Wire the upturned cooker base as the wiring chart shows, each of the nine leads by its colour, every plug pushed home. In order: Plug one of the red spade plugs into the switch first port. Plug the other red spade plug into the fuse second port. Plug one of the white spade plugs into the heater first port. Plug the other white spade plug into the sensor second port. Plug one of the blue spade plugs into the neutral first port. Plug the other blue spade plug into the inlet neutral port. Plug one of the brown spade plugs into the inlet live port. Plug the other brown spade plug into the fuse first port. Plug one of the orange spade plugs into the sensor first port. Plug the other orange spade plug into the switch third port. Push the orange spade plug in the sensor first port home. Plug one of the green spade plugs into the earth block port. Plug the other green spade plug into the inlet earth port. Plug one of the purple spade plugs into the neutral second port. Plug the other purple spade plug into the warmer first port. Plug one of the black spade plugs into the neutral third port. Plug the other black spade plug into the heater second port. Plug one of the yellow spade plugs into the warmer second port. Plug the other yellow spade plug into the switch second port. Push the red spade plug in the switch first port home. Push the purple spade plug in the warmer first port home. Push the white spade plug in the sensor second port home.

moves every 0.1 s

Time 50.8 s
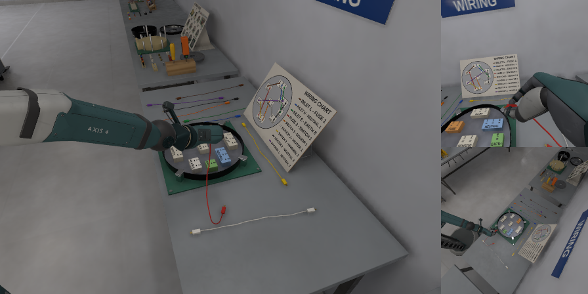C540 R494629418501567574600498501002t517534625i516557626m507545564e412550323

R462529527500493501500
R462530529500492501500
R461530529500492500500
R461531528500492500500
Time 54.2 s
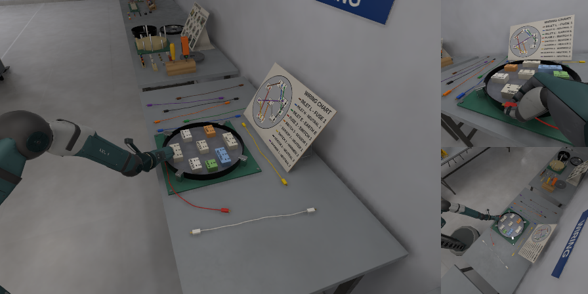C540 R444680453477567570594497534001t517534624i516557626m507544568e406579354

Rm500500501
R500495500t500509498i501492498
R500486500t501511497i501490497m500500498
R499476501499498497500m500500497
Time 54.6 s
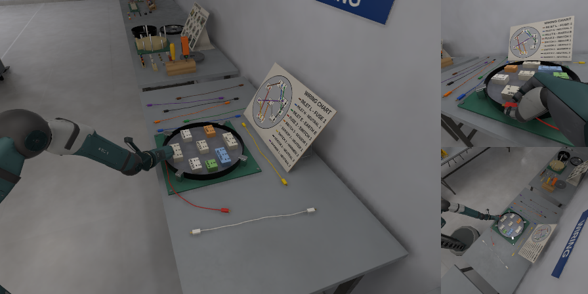C540 R444677453477567571594497534001t516534625i516557626m507544568e405578353

R499470503496494492500
R499471506491488483500i502489496m500500497
R499479509485480473500
R500487511482476467500
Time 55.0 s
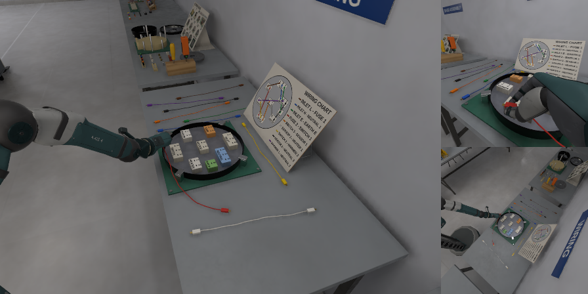C540 R444667454483580558584481550001t516534625i516557626m507544564e403571350

R501490512482474465500m500501498
R503490511482473464500t501512496i502489496
R504491511481472463500
R506492511481472464500t501514496i502487496
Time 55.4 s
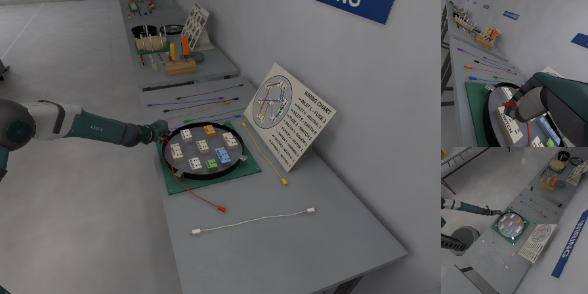C540 R447664458511594533544466583002t517535624i516557626m507545563e402571351

R507493512482472464500t501515495i502484495
R508493512483472464500t501517494i502482493
R509494513483472464500t502518493i503480492
R508499512485475468500t502520492i504479491
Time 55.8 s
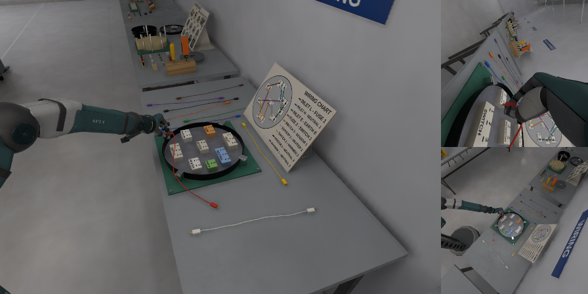C540 R452661462548585521492480598001t517535624i516557626m507545563e402575353

R507506511488479474500t502521492
R504518507492486483500
R502528504496493492500
R500529501
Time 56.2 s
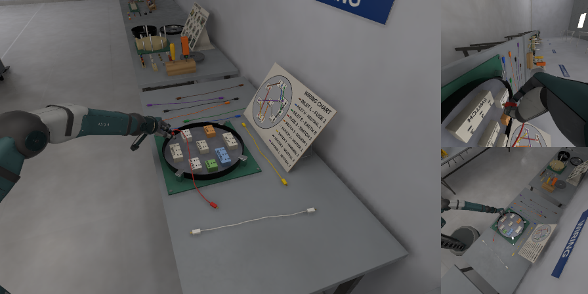C540 R454667466564573523468498595001t517535624i516557626m507545563e402582357

R500522500t501515495i503485494
R500512500t500510497i501490497
R500505500500500500500
hold
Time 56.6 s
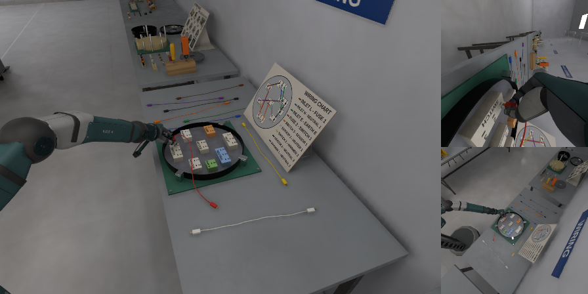C540 R455673466564573523468498595002t517535624i516558626m507545563e403586358

hold
hold
hold
R500501499502501500500
R499502499504501500500
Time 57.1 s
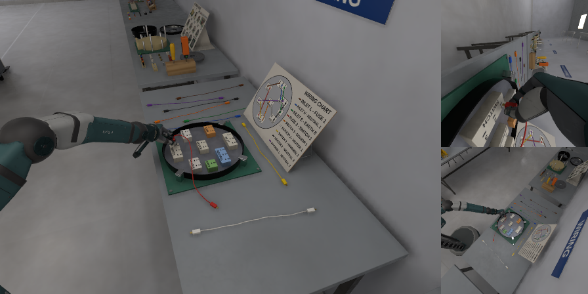C540 R454673466564573524469497595002t516535624i516558627m507545562e403586358

R499505499503501500500
R500506500
R500505500
hold
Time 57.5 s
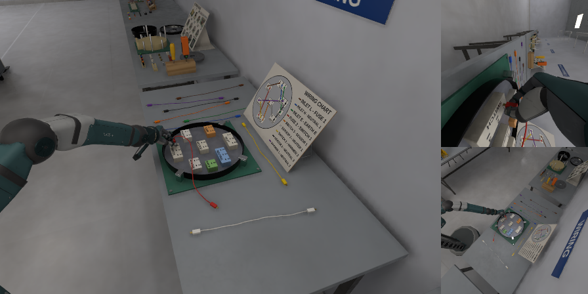C540 R454675466565572525469495595002t516535624i516558627m507545562e403587358

R500502500t502511496i502486495
Rt502513496i503484494
Rt502515495i503482493
Rt503518494i504481493
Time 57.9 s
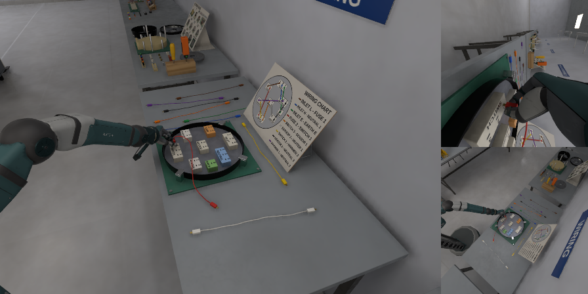C540 R454675466565572525469495595001t516535624i516557626m507545562e403587358

Rt503520493i504480492
Rt503521492i503479491
Rt503519493i499477490
Rt505517493
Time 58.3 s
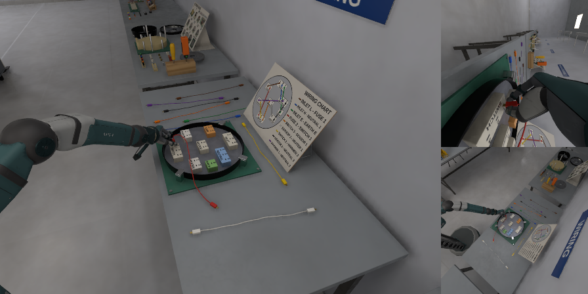C540 R454675466564572525469495595000t514537624i520558627m507545562e403587359

hold
Rt508519493i502478490
Rt506515495i502484494
Rt506513496i502487495
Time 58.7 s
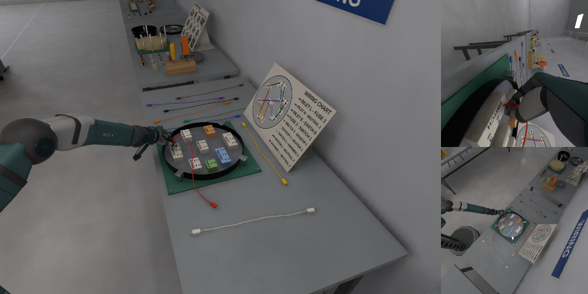C540 R454675465564572525469495595001t516535624i516557626m507545562e403587358

R500501500501501501500t505516495i502484494
R500501500503502502500t505519493i503482493
R500502500504503503500t505522492i504480492
R500504500505504504500t505524491i504478491
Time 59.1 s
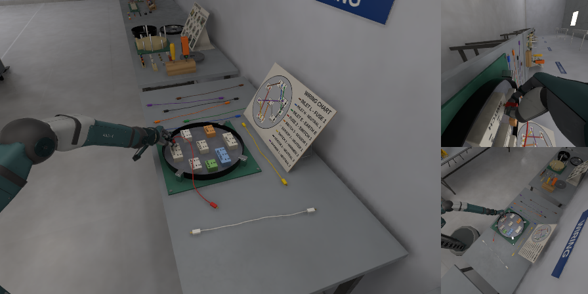C540 R454675466563573526472490596000t516536624i524557627m507545562e403587358

R500506499506504504500i501476489
R500509498505503503500t506520492i495474487
R500508498505503503500t510520492i501474488
R501509499504503503500i502475489
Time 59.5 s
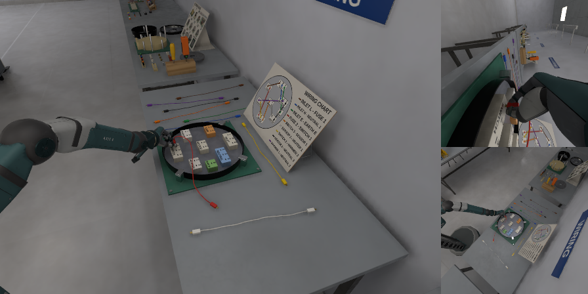C540 R454676465561574529477481596000t513536624i516557626m507545562e404587358

R501509499503502502500
Rt511522491i505477490
hold
hold
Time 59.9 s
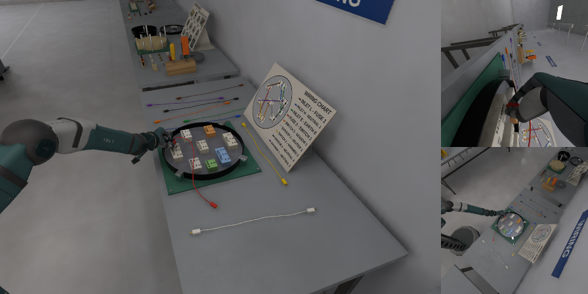C540 R454676465561573530479478595000t514536624i516557626m507545562e404587358

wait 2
R500508501
hold
R499509501
R499510501
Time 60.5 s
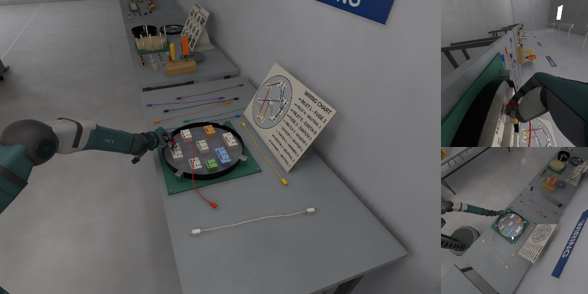C540 R454676465561573530479478595001t514535624i516557626m507545562e404588358

hold
R500510501
hold
Rt512523491
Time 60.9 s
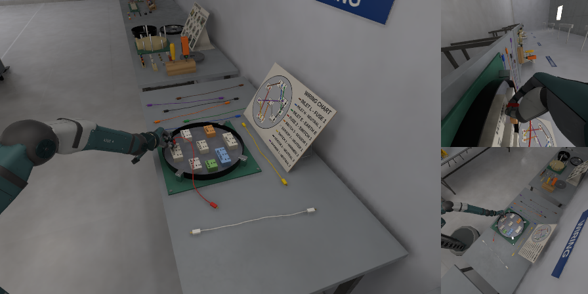C540 R454676465561573530478478595001t514535624i516557626m507545562e404588358

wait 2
R500507501t506512496i502488496
R500504500t499500500i500499500
R500503500t500498500i500502500
R500501500498499500500t500496500i499504500
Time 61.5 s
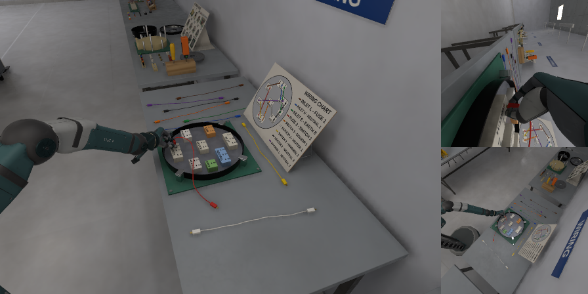C540 R454677465561574530479479595003t512534624i516559626m507545563e404587358

R500492501488495496500t502495500i499506499m500500502
R500483500480491494500t503494501m500497504
R500481500484492495500t502498500i500503499m500500505
R500488499t501501500i500500499m500498505
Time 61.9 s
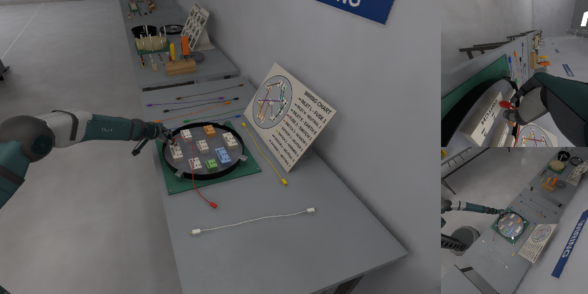C540 R454671465563575521469500595010t515529624i515564625m507544567e403585358

Ri500499500m499500507
hold
Rm500501504
R500499500500500500500
